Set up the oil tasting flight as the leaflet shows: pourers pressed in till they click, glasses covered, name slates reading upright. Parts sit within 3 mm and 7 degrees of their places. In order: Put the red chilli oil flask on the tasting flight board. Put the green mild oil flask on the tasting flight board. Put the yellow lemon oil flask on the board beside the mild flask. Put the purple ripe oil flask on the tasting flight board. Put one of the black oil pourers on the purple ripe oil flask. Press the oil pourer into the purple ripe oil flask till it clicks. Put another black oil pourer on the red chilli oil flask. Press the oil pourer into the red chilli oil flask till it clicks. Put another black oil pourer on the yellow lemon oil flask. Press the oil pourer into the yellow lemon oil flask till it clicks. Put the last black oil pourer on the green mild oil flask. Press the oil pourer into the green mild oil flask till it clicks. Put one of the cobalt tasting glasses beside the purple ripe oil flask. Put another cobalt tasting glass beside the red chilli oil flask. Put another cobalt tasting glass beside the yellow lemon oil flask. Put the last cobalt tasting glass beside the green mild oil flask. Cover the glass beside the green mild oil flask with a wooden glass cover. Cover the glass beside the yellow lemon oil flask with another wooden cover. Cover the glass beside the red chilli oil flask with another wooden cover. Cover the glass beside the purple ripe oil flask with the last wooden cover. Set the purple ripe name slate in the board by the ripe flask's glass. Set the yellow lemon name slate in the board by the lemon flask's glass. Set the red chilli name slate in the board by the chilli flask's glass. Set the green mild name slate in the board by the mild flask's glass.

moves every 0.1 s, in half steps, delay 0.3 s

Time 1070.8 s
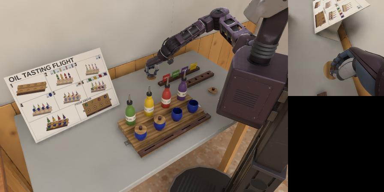C542 R512665482499600500401499511008t512529604i520549605m505550605r492535548l482535543e593600504

Rt501511497i499494498m500495498
Rt501508497i499495498m500496498
hold
hold
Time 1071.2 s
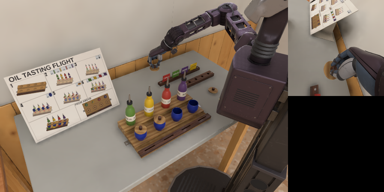C542 R516656486500600501401499511007t512530604i519549605m504550605r491536547l482535543e601595504

hold
B497500498
B487501493
B473502485
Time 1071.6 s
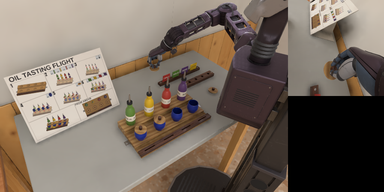C542 R515657486500600501401500511007t512529604i519549605m504549604r491536547l482535543e600595504

B459503478
B448505472
B441506468
B438506467
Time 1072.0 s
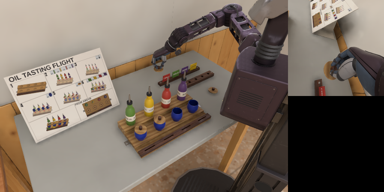C542 R524657485500600501401500514007t512529604i519549605m504549604r491536547l482535543e607595501

B439505467
R497500499 B442505468
B450504472
B460504478
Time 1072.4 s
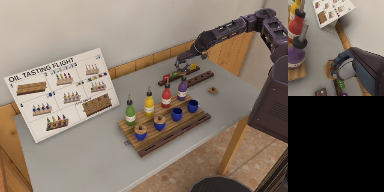C542 R554656475500600501403500523007t512529604i519549605m504549604r491536547l482535543e637595485

B474502486
B488501494
hold
hold
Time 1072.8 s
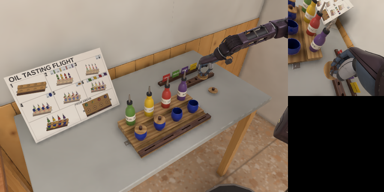C542 R578656466499600501405499531007t512529604i519549605m504549604r491536547l482535543e662595469

hold
hold
Rt500509498m501497499
hold
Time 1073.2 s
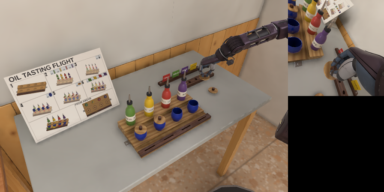C542 R578657467500600501405500531007t512529604i519549605m504549604r491536547l482535543e665595467

hold
hold
hold
R497498458
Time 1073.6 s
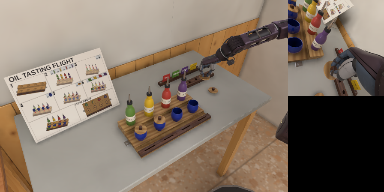C542 R578656466500600501405500531008t512529604i519549605m505550605r491536547l482535543e665595467

R492498418500502500500
R483500395
R474502389500504500500t501511496m499495498
R459504394500504500500t501512495i499494498m499494497e413496498
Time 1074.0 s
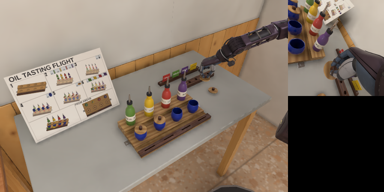C542 R578656462500600501405500531008t512529604i519549605m506550605r491536547l482535543e665595467

R446504399500504500500t501514495i499493498e394496491
R432508408499504498500t501513495m500493497e380498480
R422510417e382506473
R410514431498504501500e387506463
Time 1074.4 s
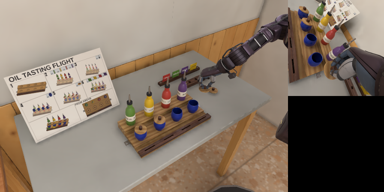C542 R572657441500600501406499534007t512530604i520549605m505550605r491536547l482535543e652595467

R405516444t501511496i499494497m500494497
R408522457500504500500t501513495i499493497
R418528469
R441534481501502502500
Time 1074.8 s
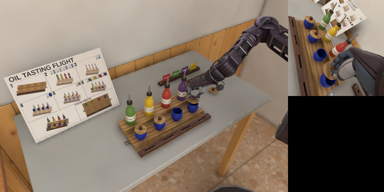C542 R555659425500600500407500536007t512530604i520549605m505550605r491536547l482535543e628595462

R467534491t502513496
R487522497
R497508500t502510497i498495499m500494498
Rt502508498i499496499m500496499
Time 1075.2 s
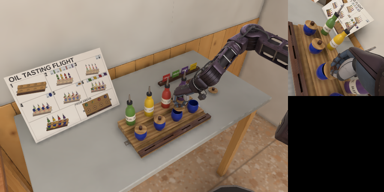C542 R540666420501600500407501538007t511530604i520548605m505550605r491536547l482535543e612600454

hold
Rt501508497i499495498
R502500499
R503502500500500503500
